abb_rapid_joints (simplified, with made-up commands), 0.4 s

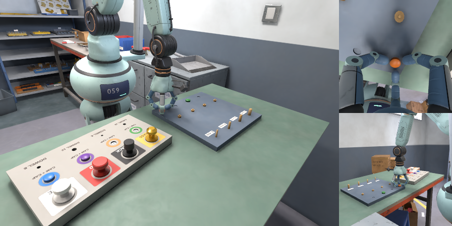R joints -11 31 127 -6 15 112, 357 76 23, 1 0 -100, -7 -100 0, 33, tips 0 -24 133, 21 12 133, -21 12 133. Torso joints 282. Base. Camera 922 -316 383, -70 53 -47, 59 81 4
MoveAbsJ [-11.3,30.9,127.0,-6.4,14.6,111.5], v10, fine, tool0;
g_MoveTo 32.5;
Set_thumb [0.0,-23.9,132.9];
Set_index [21.1,12.1,133.0];
Set_middle [-21.3,12.3,132.8];
Set_torso [282.0];
Set_base [0.0,0.0,0.0];

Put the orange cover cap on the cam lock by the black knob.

MoveAbsJ [-11.4,31.8,126.8,-6.7,13.8,111.9], v20, fine, tool0;
g_MoveTo 17.7;
Set_thumb [0.0,-18.4,133.0];
Set_index [13.0,7.3,133.0];
Set_middle [-13.7,7.5,132.8];
